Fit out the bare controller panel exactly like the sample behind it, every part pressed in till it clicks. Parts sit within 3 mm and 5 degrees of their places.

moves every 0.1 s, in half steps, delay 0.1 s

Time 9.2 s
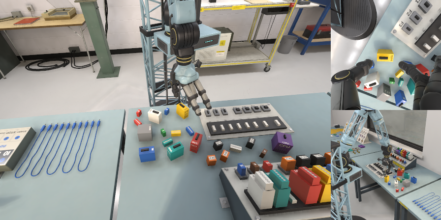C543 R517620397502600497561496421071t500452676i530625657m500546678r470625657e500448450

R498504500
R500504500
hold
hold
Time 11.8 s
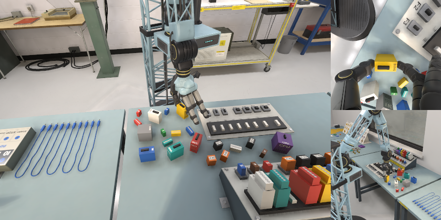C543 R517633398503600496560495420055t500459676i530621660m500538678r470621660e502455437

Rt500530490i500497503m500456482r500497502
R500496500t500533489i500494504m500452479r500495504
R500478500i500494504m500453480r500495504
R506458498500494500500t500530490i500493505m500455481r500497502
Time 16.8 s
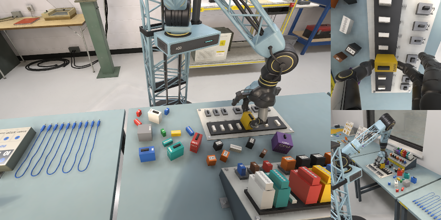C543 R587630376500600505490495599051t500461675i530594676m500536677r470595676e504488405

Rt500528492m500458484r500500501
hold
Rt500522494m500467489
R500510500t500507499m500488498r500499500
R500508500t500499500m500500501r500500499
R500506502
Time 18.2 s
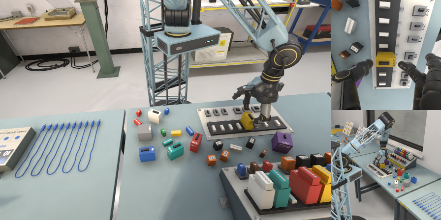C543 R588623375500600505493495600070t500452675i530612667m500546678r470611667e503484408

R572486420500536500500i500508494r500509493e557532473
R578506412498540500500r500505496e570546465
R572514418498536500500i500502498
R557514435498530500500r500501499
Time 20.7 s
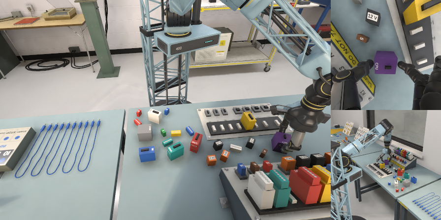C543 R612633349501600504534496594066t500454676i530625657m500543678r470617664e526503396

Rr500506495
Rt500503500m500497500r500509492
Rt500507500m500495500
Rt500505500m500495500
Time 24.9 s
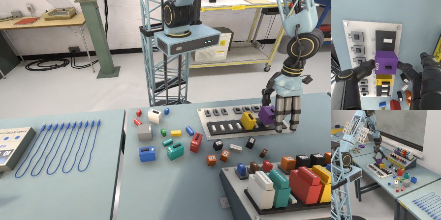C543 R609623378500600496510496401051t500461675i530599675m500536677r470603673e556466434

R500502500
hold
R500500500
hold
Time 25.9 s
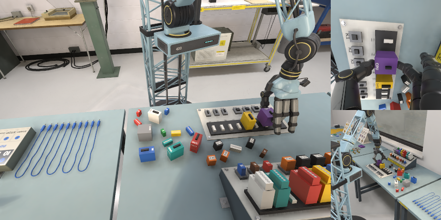C543 R609627378500600495510495401051t500461675i530599675m500536677r470603673e558467433

R500516500
R498520500
R498522500
R498520500
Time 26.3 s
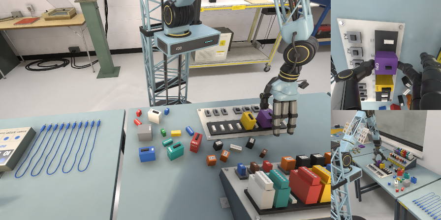C543 R609629378500600495510495401051t500462675i530599675m500536677r470603673e559468432

hold
hold
Rt500522494i500500499m500466489r500503498
R500508500t500508499i500500499m500488498r500501499
R500506500t500499500i500501500m500500501r500501500
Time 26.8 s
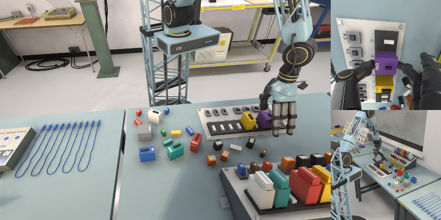C543 R609630378501600495510495401051t500462675i530598675m500536677r470603673e559469432

R500504500i500501500
R498502500m500500499
R498494500t500499500m500500499r500501500
R498474500t500497500i500503499m500502500r500502499e484486507
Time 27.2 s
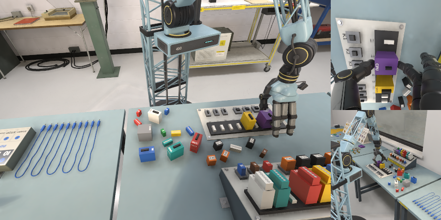C543 R609630378500600495510495401055t500460675i530599675m500538678r470603673e559469432

R492454500500498500500t500493500i500511494m500506500r500508495
R462442508500492500500i500514491m500507500r500513491
R427444516500482500500t500496501m500504500r500509493
R393458523498476500500i500513490r500512490
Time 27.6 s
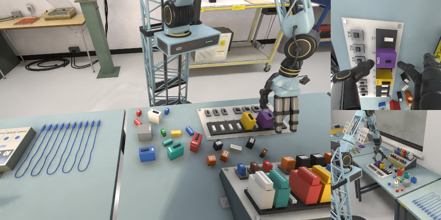C543 R606623379500600495512495401065t500455675i530608670m500543678r470610669e554464435

R377474526498472500500i500511491r500510492
R371490526500470500500i500509492
R371496526500470500500r500508493
R371500526500472500500
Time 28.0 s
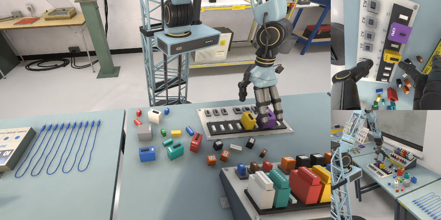C543 R583616383502600493531493405068t500453676i530621660m500545678r470620661e538454441

R377500528500474500500i500502499r500503497
R381504526502474500500r500504496
R381508524500474500500e443486517
R381512524500472500500e459488516
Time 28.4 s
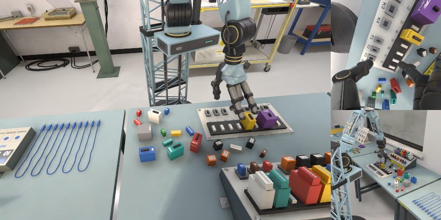C543 R558616388504600493549492413068t500453676i530625656m500545678r470621660e522450445

R383514526500472500500r500503497e467490516
R383516524500474500500e462494510
R381520524500474500500e458498504
R383520524500474500500e454502500
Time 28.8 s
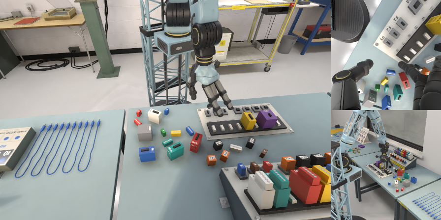C543 R534619393506600493564491424068t500453676i530625657m500545678r470621660e513448448

R385524526500474500500r500503497e452506496
R389526523500474500500e450510492
R403526521500478500500e445512489
R423524516498482500500r500503497
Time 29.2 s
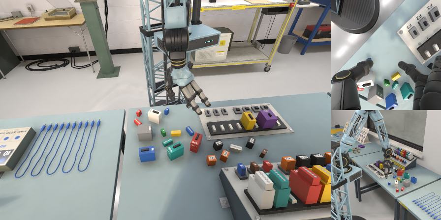C543 R511624398508600494577490437068t500453676i530625657m500545678r470620661e502449448

R446522511498488500500
R466520508500492502500r500503497
R482516503500496502500r500503497
R492514502r500503497
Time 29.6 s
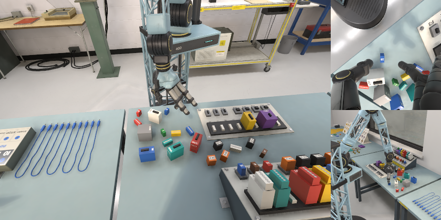C543 R499629400509599494583490445068t500453676i530625657m500545678r470618663e492452445

R496512502
R498510500
R500504500500498500500
Rr500506495
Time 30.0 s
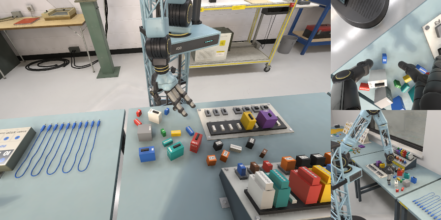C543 R498631401508600494583490446068t500453676i530625657m500545678r470616665e491453443

R500500500500500500500
hold
Rr500505496
Rt500504500m500497500r500507494
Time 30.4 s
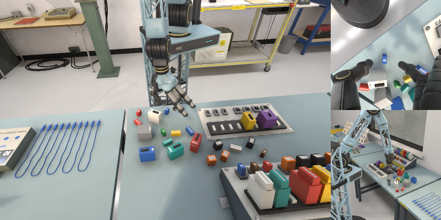C543 R498631401508600495584490446068t500453676i530625657m500545678r470618663e491453443

R500502500t500507500m500493500
R500504500t500510500m500490500
R498508500t500511500m500489500r500501499
R498510500t500512500m500489500
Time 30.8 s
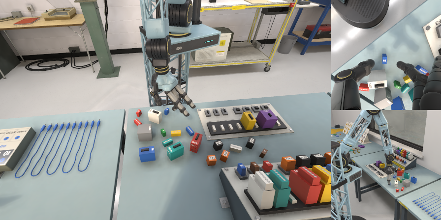C543 R498632401508600495584490446057t500459676i530625657m500539678r470625657e491454443

R500510500t500512500m500489500
R500510500t500505500m500497500
R500512500t500509498i500498501m500488497r500498502
R500514500t500502500i500500499m500499500r500500499
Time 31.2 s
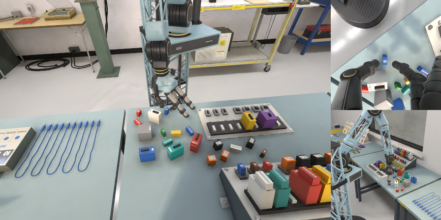C543 R497634400508600495583490446033t500471676i530625657m500527678r470625657e490455441

R500512500t500504500i500501499m500497501
R500512500t500506498i500501500m500492498r500500499
R500512500t500518493i500496504m500473489r500499501
R500510500t500500501i500499501m500500501r500505496
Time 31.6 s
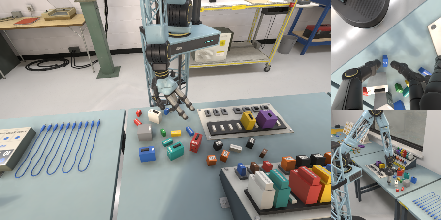C543 R497636400508600495583490446022t500476675i530625656m500521677r470620661e489457438

R500508500i500501499m500509504r500504497
R500510502t500494503i500505496m500511505r500505496
R502510500t500497501m500505502
Rt500499500i500502498m500501500
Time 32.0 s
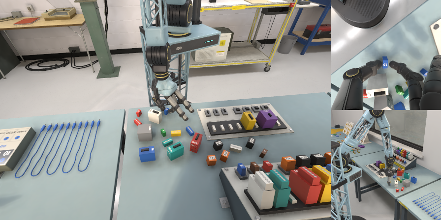C543 R497638400508600495583490446021t500477676i530623658m500521678r470623659e489458436

R500502500r500502498
hold
hold
hold
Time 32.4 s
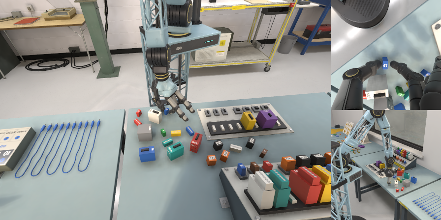C543 R497639400508600495583490446022t500476676i530625657m500522678r470623659e488459436

Rt500502500m500498500r500502498
Rt500505500m500495500
hold
Rt500505500m500495500
Rt500505500m500495500
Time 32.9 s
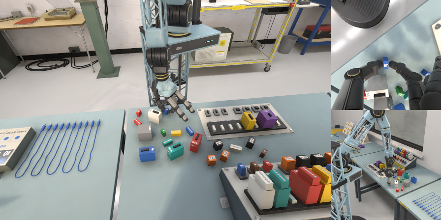C543 R497639400508600495584490446014t500480676i530625657m500517678r470622660e488459436

Rt500505500m500495500
Rt500506498i500498501m500491496r500502498
Rt500517492i500494505m500473486r500499501
Rt500528485i500493506m500458474r500496504
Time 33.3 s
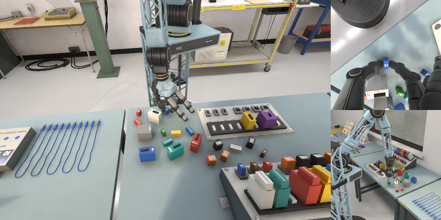C543 R497639400508600494584490446009t500483676i530623658m500515678r470621660e488459436

Rt500530483i500492506m500456471r500493506
R500496500t500530483i500492506m500455471r500492506
R500482500i500492506r500492506
R506464500500496500500t500529484i500492505r500493505
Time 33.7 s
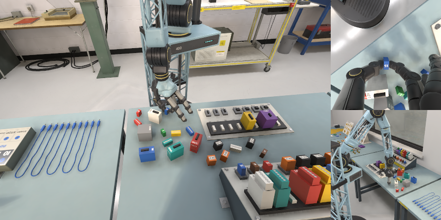C543 R497639400508600495584490446007t500484675i530614665m500514677r470613666e489459436

R536454498500486500500i500492505r500494504
R570456495500474500500i500492505r500497502
R600468491500464500500i500492505r500498501
R614480491500458500500i500492504r500498501
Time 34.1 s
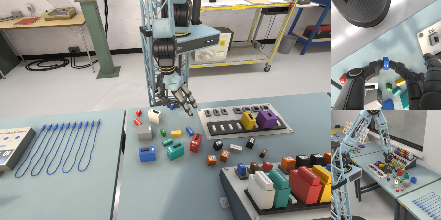C543 R506630400509600495589490456007t500484675i530604672m500514677r470607671e494453442

R620486490502454500500
R620490488502454500500i500495502r500497502
R614492491500456500500
R604496493500462498500
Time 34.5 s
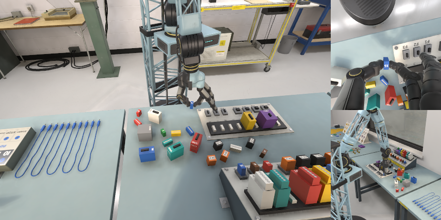C543 R530628398509600499599491487007t500484675i530596675m500514677r470604672e507452441

R582500494500470498500
R560504495500478498500i500499501r500501499
R538506496500484498500
R526506497500490498500r500500499
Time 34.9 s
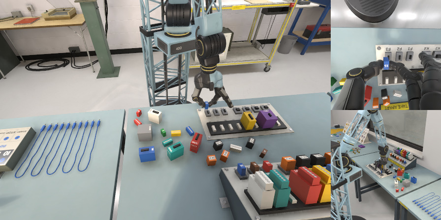C543 R546628397509600501599491506007t500484675i530595676m500514677r470603673e515453439

R514510499r500497501
R506510500r500496502
R500510500r500494503
R500508500
